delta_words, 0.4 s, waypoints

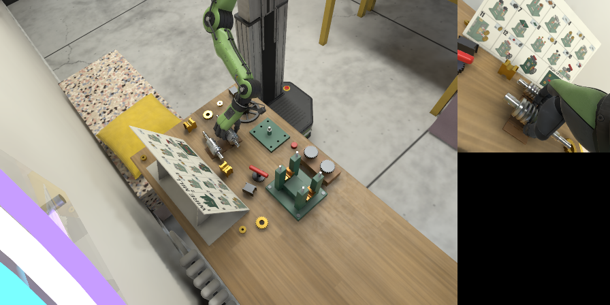R -114 1025 677, -7 100 6, -84 -3 -54, 35, tips 17 22 125, 20 71 125, 4 71 125, -13 71 121. Base. Camera 1071, -10 86 50, 99 11 0

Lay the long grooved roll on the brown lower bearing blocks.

R right 10 up 80 tipnear 2 ccw 2 tipleft 4 close 15t502539485i500477493m501489496r501495499 B500500500
